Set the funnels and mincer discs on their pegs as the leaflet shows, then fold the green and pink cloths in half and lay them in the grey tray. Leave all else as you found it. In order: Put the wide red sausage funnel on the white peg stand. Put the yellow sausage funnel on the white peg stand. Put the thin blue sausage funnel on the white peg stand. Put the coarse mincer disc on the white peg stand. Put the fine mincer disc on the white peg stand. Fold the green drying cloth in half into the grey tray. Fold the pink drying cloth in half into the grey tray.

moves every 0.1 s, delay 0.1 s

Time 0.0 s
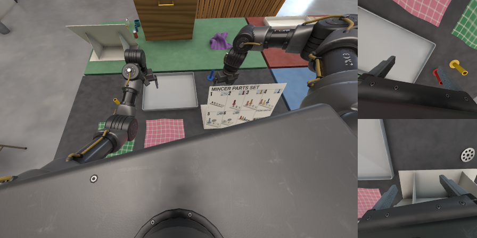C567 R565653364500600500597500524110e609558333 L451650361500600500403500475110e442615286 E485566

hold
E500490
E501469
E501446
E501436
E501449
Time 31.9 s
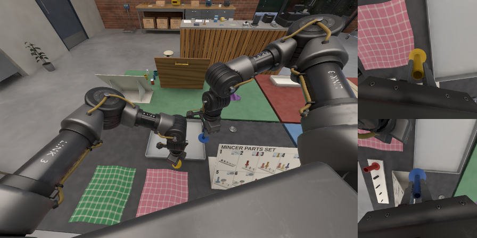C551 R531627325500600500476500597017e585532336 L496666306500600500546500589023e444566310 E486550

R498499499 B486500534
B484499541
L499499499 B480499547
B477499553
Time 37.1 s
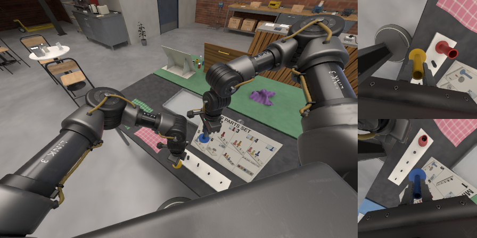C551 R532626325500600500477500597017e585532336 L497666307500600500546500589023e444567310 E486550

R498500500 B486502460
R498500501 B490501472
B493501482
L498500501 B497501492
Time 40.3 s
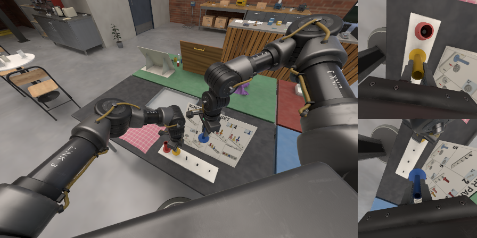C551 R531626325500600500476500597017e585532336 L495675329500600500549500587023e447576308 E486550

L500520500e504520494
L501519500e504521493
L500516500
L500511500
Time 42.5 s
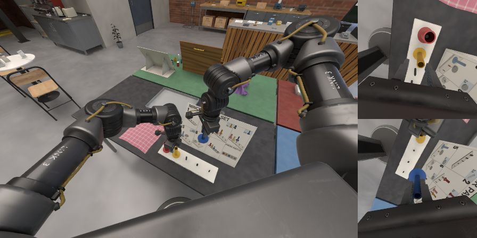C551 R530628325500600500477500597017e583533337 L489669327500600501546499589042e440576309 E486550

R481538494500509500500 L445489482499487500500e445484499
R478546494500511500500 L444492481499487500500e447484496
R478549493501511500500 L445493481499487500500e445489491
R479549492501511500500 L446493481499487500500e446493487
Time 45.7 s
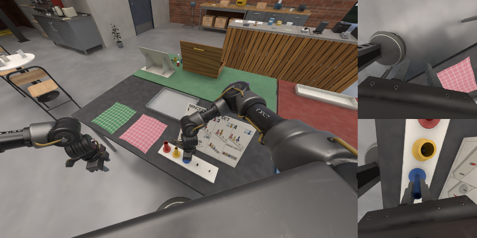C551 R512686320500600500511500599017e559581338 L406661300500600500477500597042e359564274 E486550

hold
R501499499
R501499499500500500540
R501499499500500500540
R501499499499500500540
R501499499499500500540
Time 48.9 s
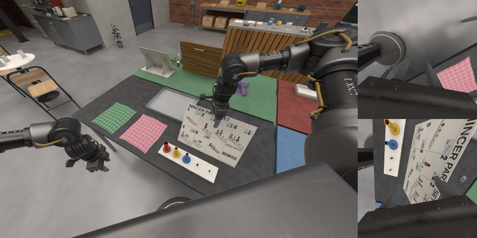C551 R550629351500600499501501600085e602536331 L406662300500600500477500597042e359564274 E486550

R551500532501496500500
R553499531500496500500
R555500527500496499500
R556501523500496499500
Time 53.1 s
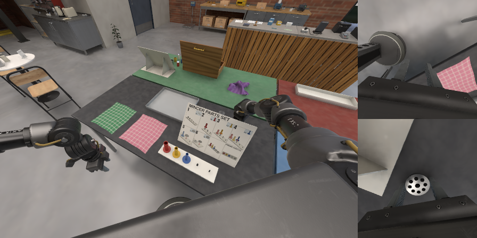C551 R602700374500600500476500597059e598588327 L406661300500600500477500597042e359564274 E486550

R500450499
R499441499
R498439498e525454496
R497438498
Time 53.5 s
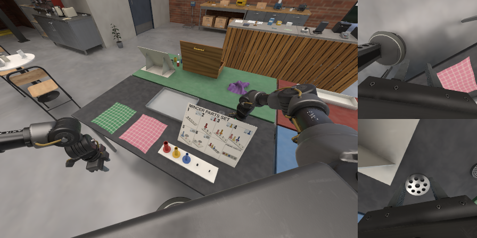C551 R601683374500600500477500597059e609573326 L406661300500600500477500597042e359564274 E486550

R497438497
R495438497
R493440495
R489441494499501500500
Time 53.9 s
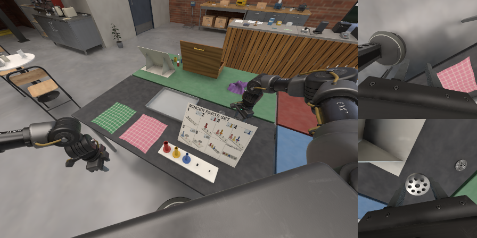C551 R600658373500600500477500597059e617557323 L406661300500600500477500597042e359564274 E486550

R486441492499502500500e507468493
R478446487500503500500e506471493
R471454482500504500500e502472495
R462472476499504500500e497478499
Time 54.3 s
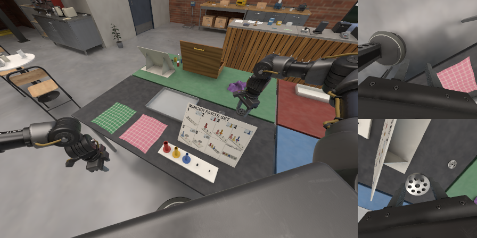C551 R594636370500600501479499598059e621545320 L406662300500600500477500597042e359564274 E486550

R455487470499504500500e492487504
R452497465499504500500e491494506
R452499462500505500500
R454500460500505501500
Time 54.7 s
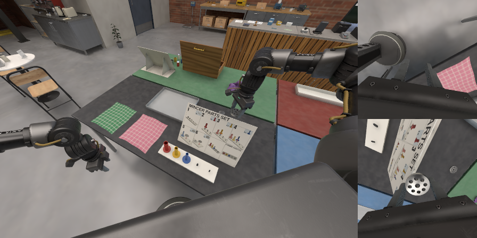C551 R578629359501600500484500599059e619539320 L406661300500600500477500597042e359564274 E486550

R455500457499504501500e483493511
R457500456499504501500e477487513
R457501455499504500500e470489517
R458505455499504500500e467497519
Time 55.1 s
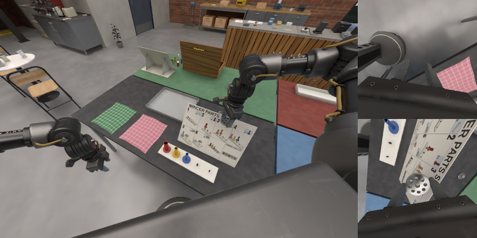C551 R560629343500600501490499600059e613536325 L406661300500600500477500597042e359564274 E486550

R460510456499504500500e462503521
R464521459499504500500e459513523
R467532463500504501500e455523523
R472542469500505501500
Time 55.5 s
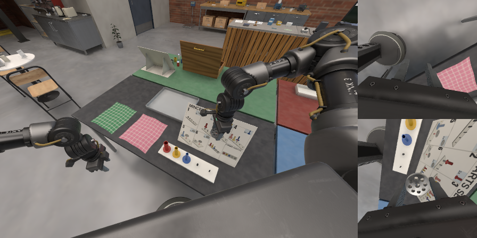C551 R545633326501600500496500600059e598537333 L406661300500600500477500597042e359564274 E486550

R476549474500505501500
R481553479500504500500e469555510
R485555483500504500500e475556504
R488556487500504500500e482555499
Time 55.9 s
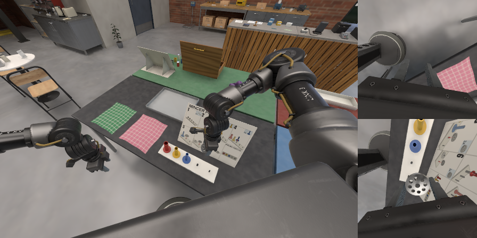C551 R535652316500600500502500600059e582555340 L406662300500600500477500597042e359564274 E486550

R491556489500504500500e486551495
R492556491500504501500e491548492
R494554493500504501500e494543490
R496543496500503500500
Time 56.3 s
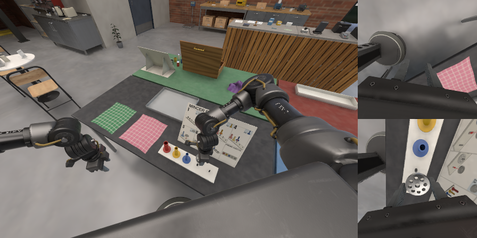C551 R530674311500600500508500600059e576575338 L406661300500600500477500597042e359564274 E486550

R498529498500502500500
R499514499
hold
hold
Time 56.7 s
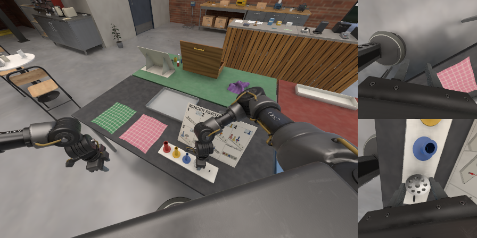C551 R529688310500600500511500599059e575586335 L406662300500600500477500597042e359564274 E486550

hold
hold
R499503502
R499508503
R499513502
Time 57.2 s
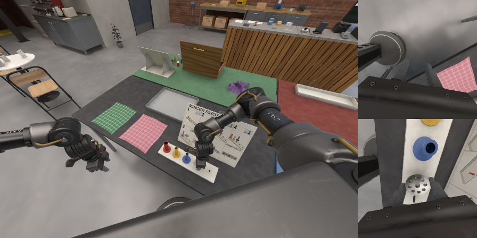C551 R529688310500600500511500599059e575586335 L406662300500600500477500597042e359564274 E486550

R499515501
R500517500
R500516500
R500510499
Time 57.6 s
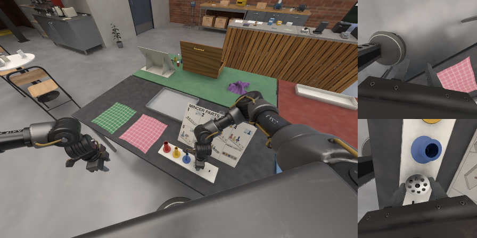C551 R528694311500600500511500599059e575590334 L406662300500600500477500597042e359564274 E486550

R500503500
hold
hold
R500500499500500500519
L500500500
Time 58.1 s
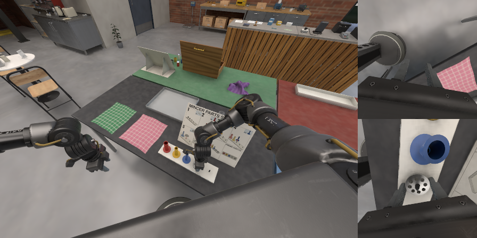C551 R529697311500600500511500599059e575592333 L406662300500600500477500597042e359564274 E486550

hold
hold
hold
hold
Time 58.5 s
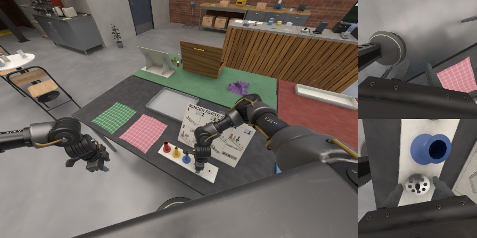C551 R529697311500600500511500599078e574592333 L406662300500600500477500597042e359564274 E486550

R500496500
R500488500
R500475501
R501460501e500471511
R501448501e500462513
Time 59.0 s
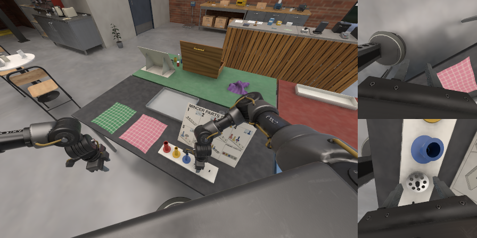C551 R529692311500600500511500599078e575589334 L406662300500600500477500597042e359564274 E486550

R503443502e501456513
R505442504e504455510
R507443506e506452508
R509443508
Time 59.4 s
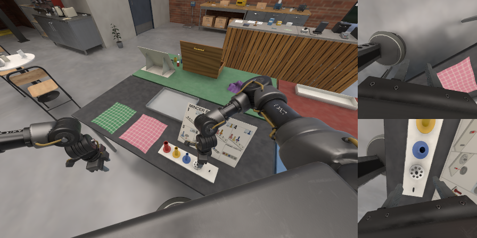C551 R530671312500600500511500599078e576573339 L406662300500600500477500597042e359564274 E486550

R512444510
R517445513
R521447516500499500500
R526453520500497500500
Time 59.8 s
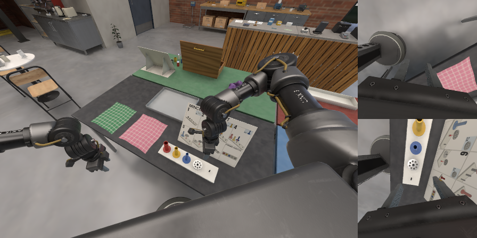C551 R534648315500600500511500599078e583553339 L406661300500600500477500597042e359564274 E486550

R531460525500496500500e546463480
R537469530500496499500
R542478534500496499500
R544488535500496500500
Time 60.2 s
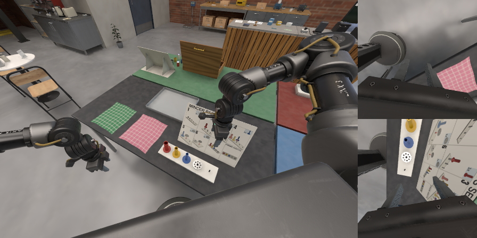C551 R546632325500600500506500600078e601539332 L406662300500600500477500597042e359564274 E486550

R545495536500496500500
R546499536500496500500
R547500536500496499500e527503480
R547500534500496499500e523503482
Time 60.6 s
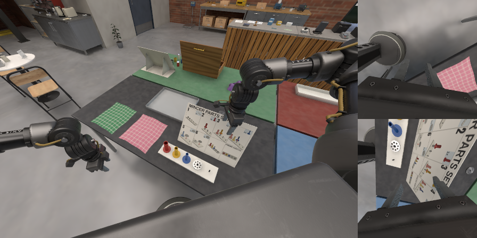C551 R564629339500600500501500600078e618539322 L406662300500600500477500597042e359564274 E486550

R548499533501496499500e520502483
R549500531501496500500e518503484
R550500529501496500500e513501487
R552502527501496500500
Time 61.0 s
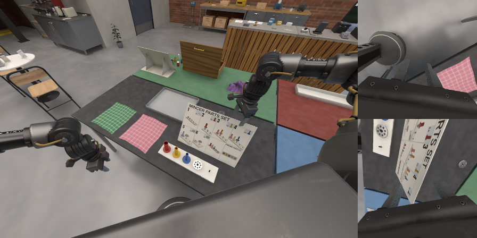C551 R583629351500600500496500600078e626540314 L406662300500600500477500597042e359564274 E486550

R553504524500496499500
R547514519500496499500
R541529516500496499500
R533543513501496499500
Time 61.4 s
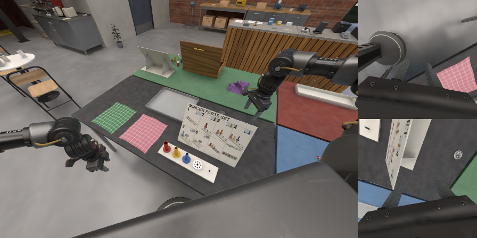C551 R603631361499600499490501600078e630542311 L406661300500600500477500597042e359564274 E486550

R525551511501495499500
R519555508501495500500
R515557506501496500500
R511557505501496500500
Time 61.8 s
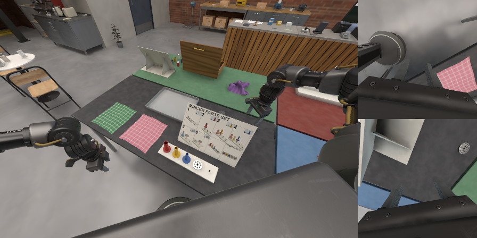C551 R615649365500600499484501599078e628551313 L406661300500600500477500597042e359564274 E486550

R508557505501496500500
R507557505500496500500
R505557504500496500500
R503549504501496500500
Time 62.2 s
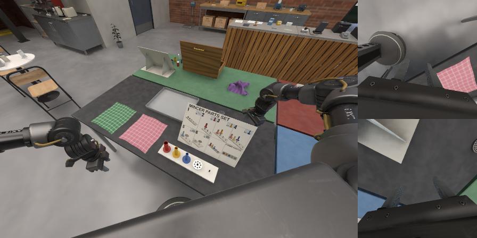C551 R620671367500600499479501598078e623564318 L406661300500600500477500597042e359564274 E486550

R502537502
R501521501
R499509500
hold
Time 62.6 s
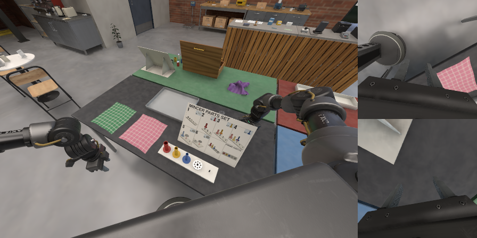C551 R621687368500600500476500597078e616575321 L406661300500600500477500597042e359564274 E486550

hold
hold
R500500500 B501500500
B508500501
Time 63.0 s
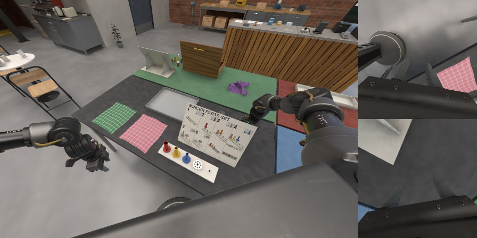C551 R621687368500600500476500597078e616576321 L406661300500600500477500597042e359564274 E486550

B520500503
B534500500
R498502504499499499500 B546499494
B555499496
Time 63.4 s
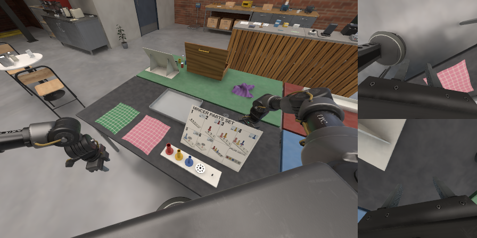C551 R621687369500600501476499597078e615576323 L406661301500600501477499597042e358564276 E486550

B560498499
B561498501
B558498503
B552498505
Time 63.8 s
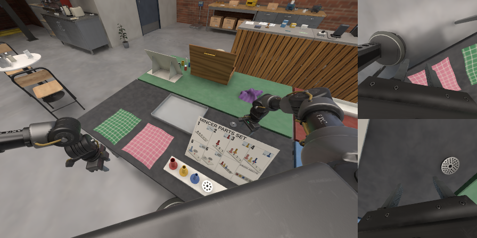C551 R621688368500600500475500597078e615575320 L406661300500600500477500597042e359564273 E486550

B543498505
B531498505
B517498504
hold
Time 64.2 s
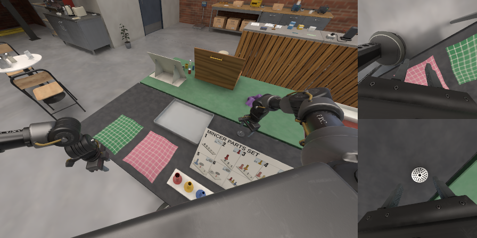C551 R621688367500600500475501597078e616575320 L406662299500600500477500597042e359564272 E486550

hold
hold
hold
hold
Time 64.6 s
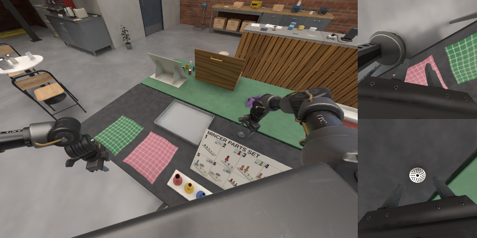C551 R621687369500600500475500597078e615576322 L406661301500600500477500597042e358564275 E486550

hold
hold
hold
hold
